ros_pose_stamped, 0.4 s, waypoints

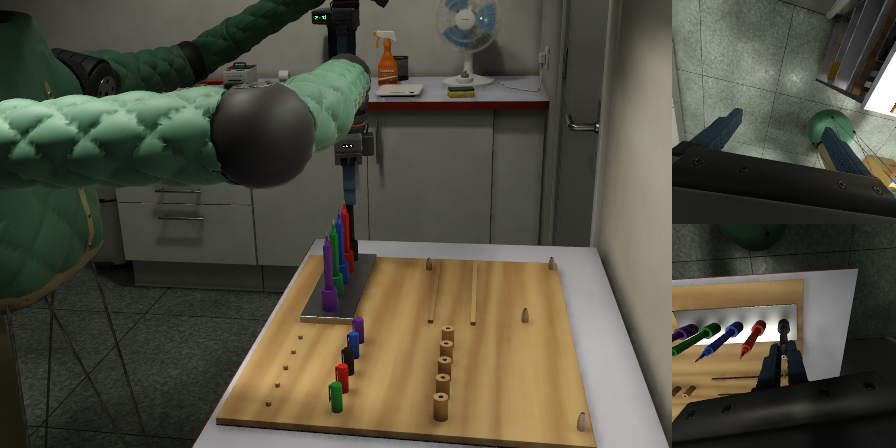R 621 180 146, 0 0 -100, -17 99 0, 10. L 538 692 319, 0 0 -100, 0 -100 0, 110. Base. Camera 842 -1095 555, -18 92 -34, 98 18 -4
right_pose: {position: {x: 0.6208, y: 0.1803, z: 0.1459}, orientation: {x: -0.083, y: 0.997, z: 0.001, w: 0.000}}
right_gripper: {position: 0.0101}
left_pose: {position: {x: 0.5375, y: 0.6922, z: 0.3194}, orientation: {x: 1.000, y: 0.000, z: -0.001, w: 0.000}}
left_gripper: {position: 0.1100}
base: {forward: 0.0000, left: 0.0000, turn_left: 0.000}

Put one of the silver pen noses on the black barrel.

right_pose: {position: {x: 0.6201, y: 0.1798, z: 0.1454}, orientation: {x: 0.362, y: 0.932, z: 0.001, w: -0.001}}
right_gripper: {position: 0.0000}
left_pose: {position: {x: 0.5377, y: 0.6919, z: 0.3196}, orientation: {x: 1.000, y: 0.000, z: 0.000, w: 0.000}}
